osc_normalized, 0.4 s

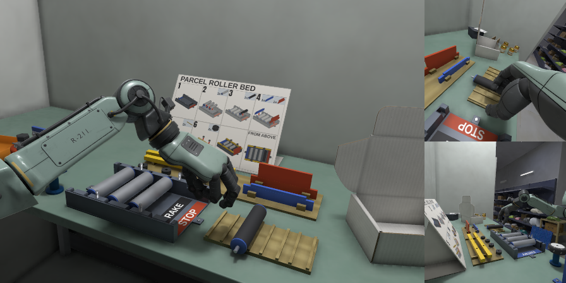R 584 -216 914, 30 -4 -95, 12 -99 7, 42, tips 20 26 149, 30 87 150, 8 86 150, -13 48 80. Camera 15 -529 1283, 82 46 -35, 51 -86 6

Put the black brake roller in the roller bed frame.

[0.057, -0.404, -0.070, -0.069, -0.035, 0.001, 0.26, 0.000, 0.000, 0.000, 0.000, 0.000, 0.000, 0.000, 0.000, 0.000, 0.000, 0.000, 0.000]
